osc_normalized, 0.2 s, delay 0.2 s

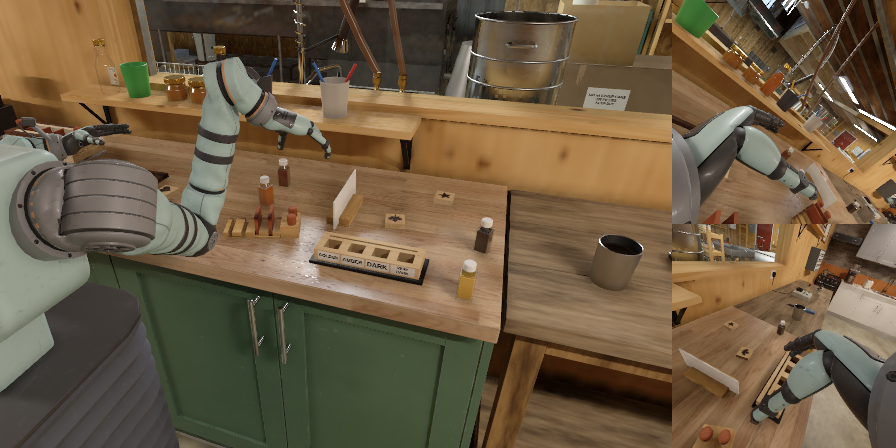R 462 -334 1158, 50 1 -87, 2 -100 0, 81, tips 13 -11 103, 18 89 104, 3 90 105. L 490 161 1127, 10 -99 5, -99 -10 -1, 81, tips 13 10 103, 18 -89 104, 3 -89 105. Base. Camera -340 -650 1494, 82 25 -51, 29 -96 0

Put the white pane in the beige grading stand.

[0.163, -0.005, -0.098, 0.000, 0.000, 0.000, -1.00, 0.000, 0.000, 0.000, 0.000, 0.000, 0.000, 0.000, 0.000, 0.000, 0.000, 0.000, 0.000, 0.000, 0.000, 0.000, -1.00, 0.000, 0.000, 0.000, 0.000, 0.000, 0.000, 0.000, 0.000, 0.000, 0.000, 0.000, 0.000]
